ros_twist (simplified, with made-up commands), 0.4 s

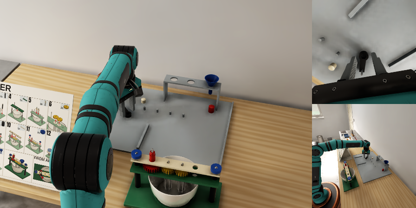R 780 185 894, 0 0 -100, -92 38 0, 39. Base. Camera -219 -282 1801, 74 26 -62, 33 -94 0

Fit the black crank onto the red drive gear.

twist: {linear: {x: 0.001, y: -0.002, z: -0.023}, angular: {x: 0.00, y: 0.00, z: 0.00}}
gripper: {position: 0.039}
cmd_vel: {linear: {x: 0.000, y: 0.000}, angular: {z: 0.000}}
